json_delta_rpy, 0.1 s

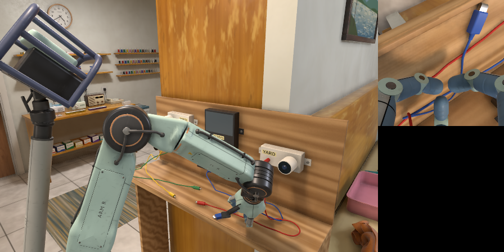R 456 -149 884, 45 37 -81, 63 52 58, 12, tips 0 -6 136, 15 9 132, -16 9 133. Base. Camera -190 -503 1393, 71 66 -27, 68 -74 -3

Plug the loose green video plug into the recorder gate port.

{"arm": {"grip": 0.12, "thumb": {"thumb_x": 0.0, "thumb_y": 7.3, "thumb_z": -4.9}}}
